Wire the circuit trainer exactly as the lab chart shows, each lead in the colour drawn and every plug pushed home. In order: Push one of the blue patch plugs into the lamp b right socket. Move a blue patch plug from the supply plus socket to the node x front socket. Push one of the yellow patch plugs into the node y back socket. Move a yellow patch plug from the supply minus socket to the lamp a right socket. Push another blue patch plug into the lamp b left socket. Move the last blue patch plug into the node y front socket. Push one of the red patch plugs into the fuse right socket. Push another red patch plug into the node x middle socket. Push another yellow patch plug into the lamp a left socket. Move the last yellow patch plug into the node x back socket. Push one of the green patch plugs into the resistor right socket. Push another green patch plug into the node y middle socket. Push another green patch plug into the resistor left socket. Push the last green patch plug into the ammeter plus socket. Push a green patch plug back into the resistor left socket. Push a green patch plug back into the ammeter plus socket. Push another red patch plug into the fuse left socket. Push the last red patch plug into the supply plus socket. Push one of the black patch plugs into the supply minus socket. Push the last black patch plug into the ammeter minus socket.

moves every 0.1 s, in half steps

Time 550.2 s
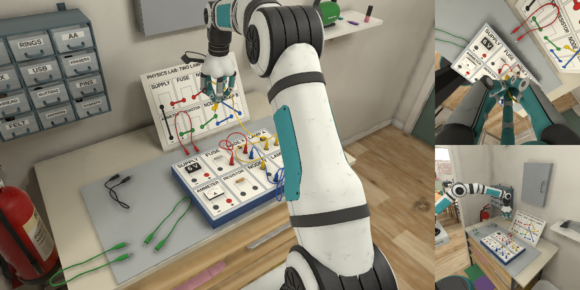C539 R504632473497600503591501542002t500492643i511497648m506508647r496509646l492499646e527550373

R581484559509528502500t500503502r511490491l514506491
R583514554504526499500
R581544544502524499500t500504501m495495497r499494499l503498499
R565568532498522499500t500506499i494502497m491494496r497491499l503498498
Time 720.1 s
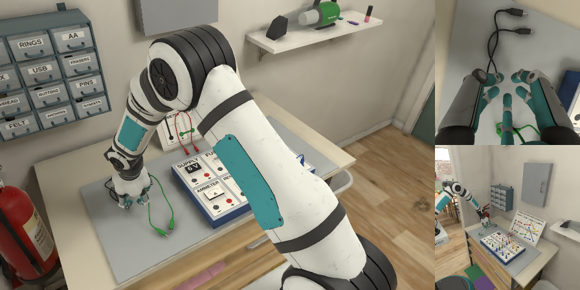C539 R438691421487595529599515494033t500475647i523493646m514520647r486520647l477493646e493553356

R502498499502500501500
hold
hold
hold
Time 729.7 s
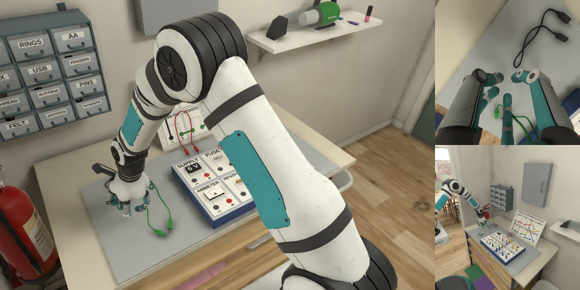C539 R439688407481597512592513538077t500475647i523493646m553573647r486520647l477493646e497548354

R507484465501454502500
R503484466503454510500
R504484468503454512500
R504484468503454512500
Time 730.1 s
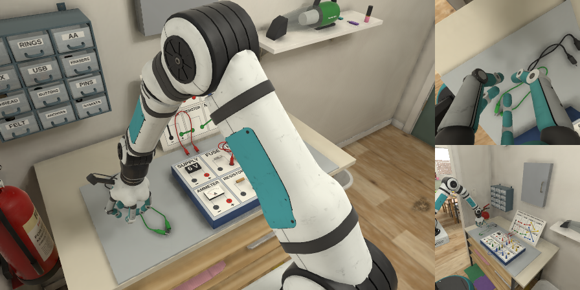C539 R439684400472596507573516566077t500475647i523493646m553573647r486520647l477493646e500544351

R506484467501454512500
R506486469500456516500
R503486472500460521500
R499484475498464523500
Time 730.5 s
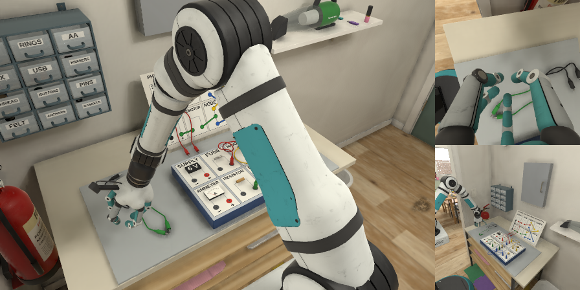C539 R438681393460592497547524585077t500475647i523493646m553573647r486520647l477493646e503542351

R498482471495464526500
R499480467494460531500
R504478463491456534500
R508478461487454535500
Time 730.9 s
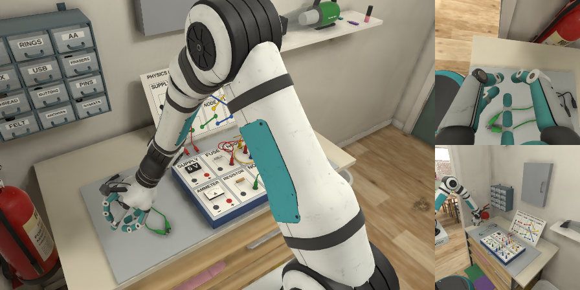C539 R438677385444580478514535592077t500475647i523493646m553573647r486520647l477493646e507542354

R503476464484462533500
R494476471484480533500
R491478474484494531500
R489476474482500532500
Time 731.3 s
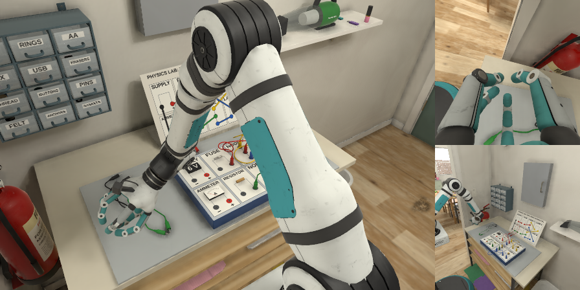C539 R436672379431562462492546589077t500475647i523493646m553573647r486520647l477493646e508545359

R489474476482500532500
R492476477482500532500
R495480483486500525500
R500490492493500512500
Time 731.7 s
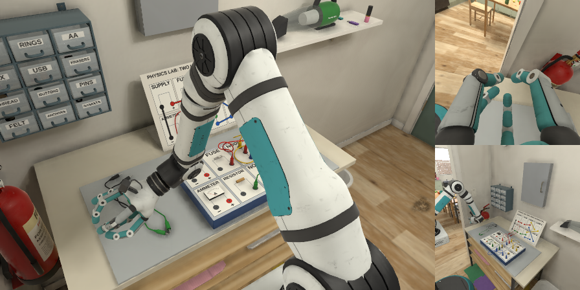C539 R433667375421543456483553583077t500475647i523493646m553573647r486520647l477493646e508549363

R501496498
hold
hold
R516502514507492488500t500484496i563479500m498497500r499501486l437480500
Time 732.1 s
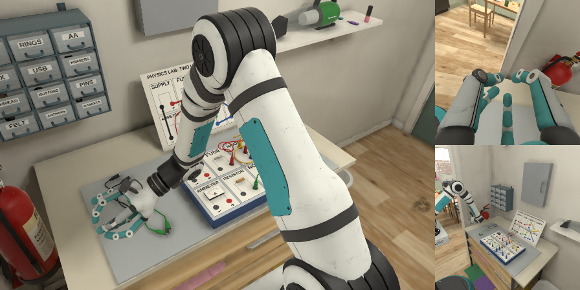C539 R434667374422543456482553583077t500475647i524492647m553573647r486520646l476492647e508549363

R530506527514484477500t500488492i590471483m496495500l410471483
R537506535517480472500t500494488m494492500
R537508535517480470500t500504489i543486477m494492499
R535508536517482470500t500508493m494491499
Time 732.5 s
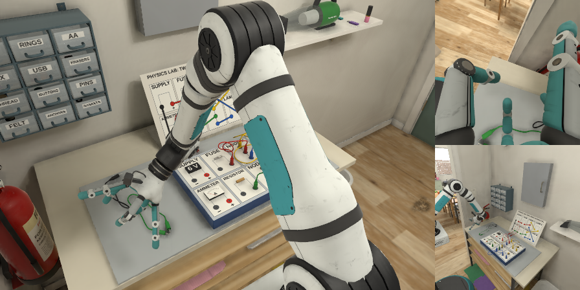C539 R441670382439563452481547586074t500468634i610464632m546563647r485520633l390464631e510547362

R534508534517480470500t500507497m494492500
R534508532519480470500m494491500
R534508532519480470500m493491500
R534508532517480470500m493490500
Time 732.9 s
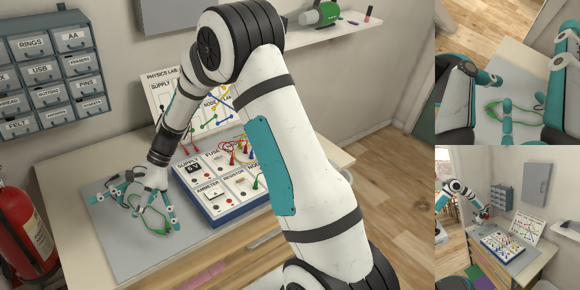C539 R449672389461580454477540589062t500474632i611464631m538552646r485521633l387464629e510546361

R536508532517480470500m493491500
R536508532517480470500m493491500
R534508532517480472500m493490500
R534510532519480472500m493490500
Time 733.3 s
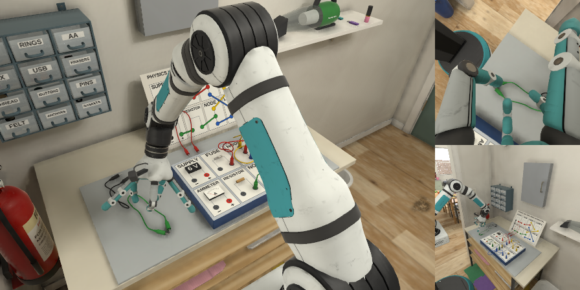C539 R457675397486591461472534590053t500474632i611464631m530542647r485521633l387464629e507547361

R534512532519480470500m493490497
R535510530517480470500m493490493
R533510528515482473500t500495500m493491490
R521506517512490482500t500496500m494492489
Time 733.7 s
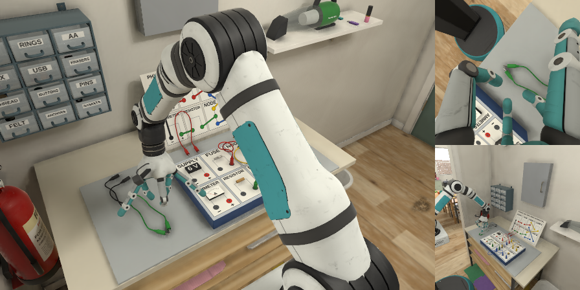C539 R464678404509596472466529589044t500472632i611464631m521529639r485521633l387464629e504549361

R509502504504496493500t500497500m494492492
Rt500501500m497495496
hold
Rt500502500m498497500
hold
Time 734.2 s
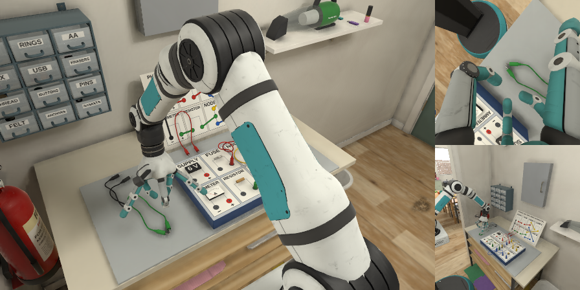C539 R464678404511596473466529589039t500471632i611464631m517523633r485521633l387464629e503549361

Rt500502499m499499499r501499499
R501498498t500505498i500500499m498498498r502497498l503501502
Rt500501500i502499498m499499500r501500500l500499500
Rt500502499i501500499m498497499r501499499l501500501
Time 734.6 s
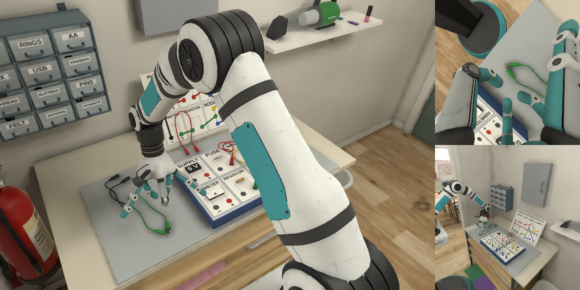C539 R464678404511596473466529589034t500475631i610464632m515521632r486519631l389464631e503549360

Rt500499501i504499496m500500501r499502501l498499498
Ri502499498
Ri500500499l500500499
Ri486504511l514505511
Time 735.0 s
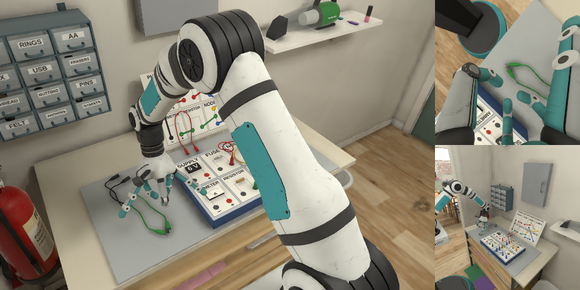C539 R464678404511596473466529589035t500474632i613463629m515521633r485521632l388463629e503549360

Ri484505512l516505512
Ri484505511l516505511
Ri483506510l517506510
Ri482506509l518506509
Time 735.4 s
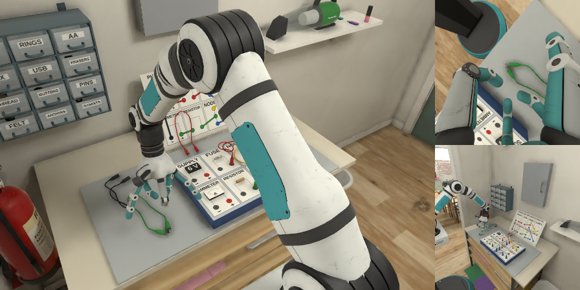C539 R464678404511596473466529589035t500474632i597469641m515521633r485521632l403468641e503549360

Ri482506508l518506508
Ri482506506l518506506
Ri481506505l519506505
Ri481506504l519506504
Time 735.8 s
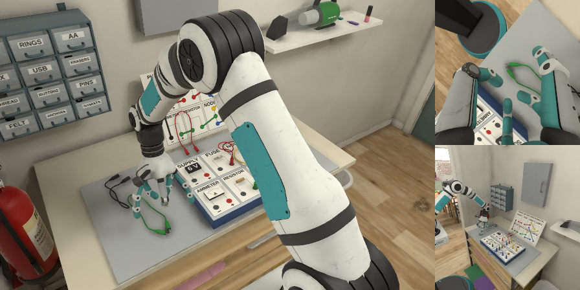C539 R464678404511596473466529589036t500474632i573476651m515521633r485521632l427476651e503549360

Ri481506503l519506503
Ri481506501l519506501
Ri485505500l516505500
R504514499i489504499l512504499
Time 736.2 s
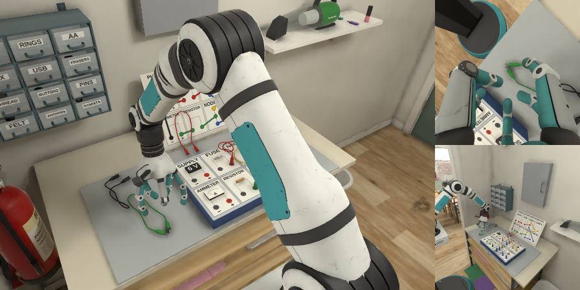C539 R464678404511596473466529589035t500474632i551484653m515521633r485521632l449483653e503549360

R504542499i491503498l509503498
R502560499i493502498l507502498
R502562499i494502498l506502498
R502544499i494502497l506502497
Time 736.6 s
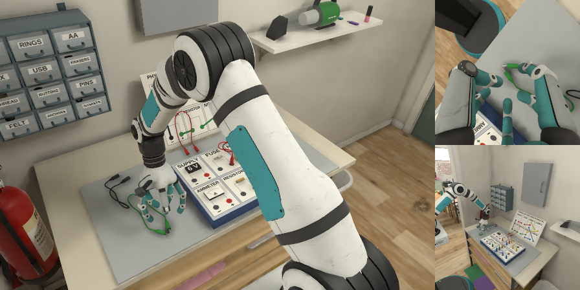C539 R464689404511595472466530589036t500474632i542487651m515521633r485521632l459486651e500555364

R504520499i494502497l505502497
Ri495502497l505502497
Ri495501497l504501497
Rl503501498
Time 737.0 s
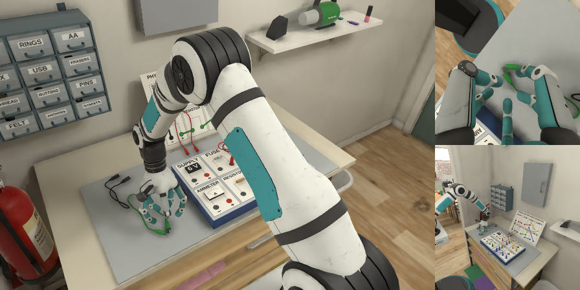C539 R464692404511596473466529589036t500474632i535489648m515521633r485521632l465489648e500557365

hold
hold
R502496499
hold
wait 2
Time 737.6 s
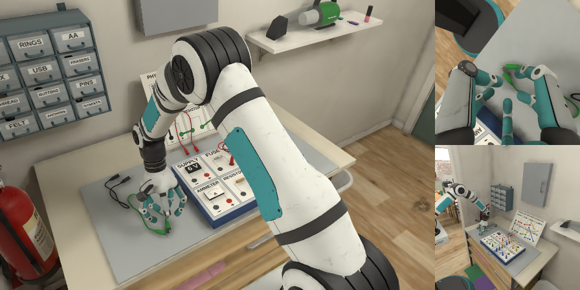C539 R464691404511596473466529589036t500474632i533489646m515521633r485521632l467489647e500557365

R502472499
R502446499
R502438499
R504448499
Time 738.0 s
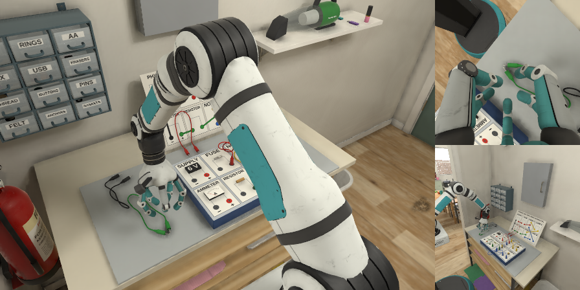C539 R464684404510596473466529589036t500474632i533489646m515521633r485521632l467489647e502552362

R502468501
hold
hold
R502498499
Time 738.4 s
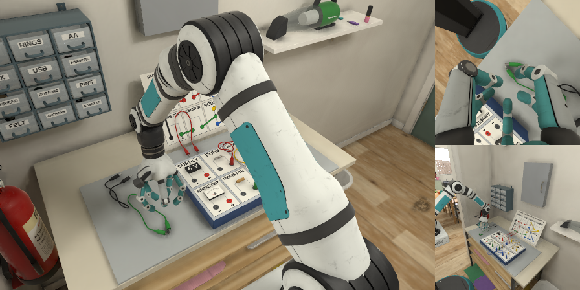C539 R464679404511596473466529589036t500474632i533489646m515521633r485521632l467489647e503550361

R502500499
R503516497
R505538496500498500500
R505554496500496500500
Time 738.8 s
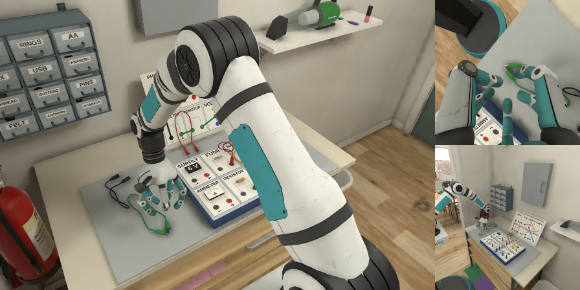C539 R465685403511595472465530589036t500474632i533489646m515521633r485521632l467489647e502552362

R503560497500494500500
R501552498
R501540498
R504522499501498502500
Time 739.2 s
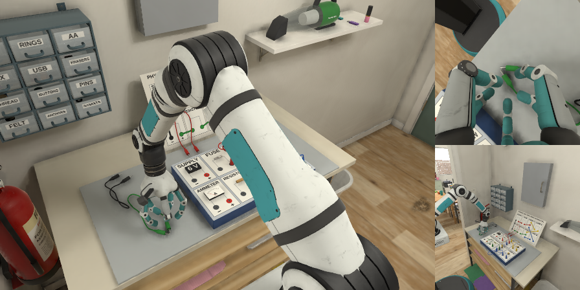C539 R464695403512595473463530588036t500474632i533489646m515521633r485521632l467489647e498559366

hold
hold
hold
R502500499500502500500
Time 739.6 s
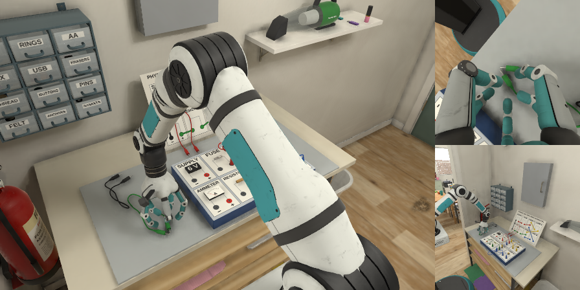C539 R465696403512596473462530588036t500474632i533489646m515521633r485521632l467489647e498559366

R502502499
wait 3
Ri498501500l502501500
hold
Ri496502499l504501499
Ri496501499l504501499
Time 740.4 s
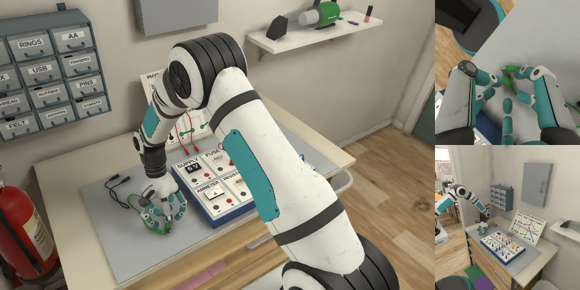C539 R465696403511596473463530588036t500474632i531490646m515521633r485521632l469490646e498560367

Ri496501499l504501499
Ri496501499l504501499
Ri496501499l504501499
Ri496501499l504501499
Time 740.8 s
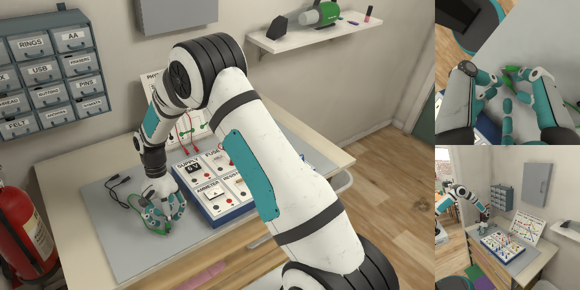C539 R465696403511596473463530588036t500474632i526491645m515521633r485521632l473491645e498560367

Ri496501498l504501498
Ri496502498l504501498
Ri496502498l504501498
Ri496502498l504501498
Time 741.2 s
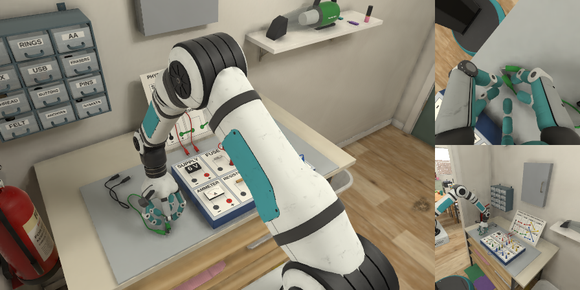C539 R465696403511596473463530588036t500474632i522493643m515521633r485521632l478492643e498560367

R502500501l503501499
R502508501i497501499l503501499
R504516499l502501499
R503520497i498501499l502501499
